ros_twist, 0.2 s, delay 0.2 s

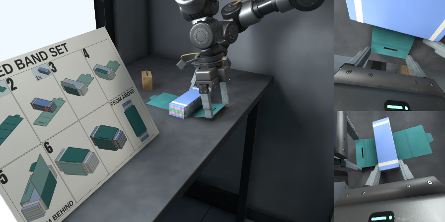R 443 -54 28, -9 66 -75, 99 13 0, 49. L 342 1 28, -22 -3 -97, 14 -99 0, 99. Base. Camera -138 764 467, 59 -67 -45, -75 -66 0

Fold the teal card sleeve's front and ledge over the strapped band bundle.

right_twist: {linear: {x: 0.000, y: 0.000, z: 0.000}, angular: {x: 0.00, y: 0.00, z: 0.00}}
right_gripper: {position: 0.036}
left_twist: {linear: {x: 0.027, y: 0.003, z: 0.030}, angular: {x: -0.05, y: 0.23, z: -0.01}}
left_gripper: {position: 0.088}
cmd_vel: {linear: {x: 0.000, y: 0.000}, angular: {z: 0.00}}
